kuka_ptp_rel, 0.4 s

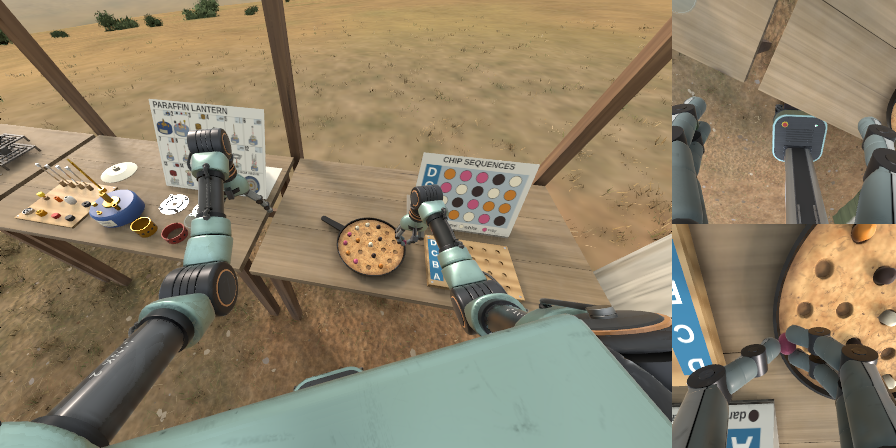R joints 19 20 76 19 -96 -71, 516 -384 86, 0 0 -100, 41 91 0, 5, tips 0 -12 145, 12 10 146, -12 11 146. L joints 48 -10 65 -7 -114 95, 628 150 267, 0 0 -100, 0 -100 0, 126, tips 0 75 145, 12 -74 147, -12 -74 147. Torso joints 859. Base. Camera 128 -19 793, 59 -14 -79, -23 -97 0

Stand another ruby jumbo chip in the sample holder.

R: PTP_REL {A1 0.32, A2 11.19, A3 -8.12, A4 10.27, A5 5.50, A6 -6.59}
R: GRIP(0.0)
L: PTP_REL {A1 0.04, A2 0.00, A3 -0.10, A4 0.00, A5 0.04, A6 0.01}
